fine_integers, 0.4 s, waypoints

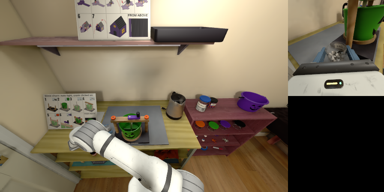R 467 405 55, 59 -78 -21, -80 -60 0, 67. Base. Camera 10 146 728, 79 -3 -61, -4 -100 0
46689,40494,5503,18720,-9283,15046,6671,0,0,0

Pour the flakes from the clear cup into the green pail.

46692,40498,5492,18721,-9284,15043,6071,3,0,0
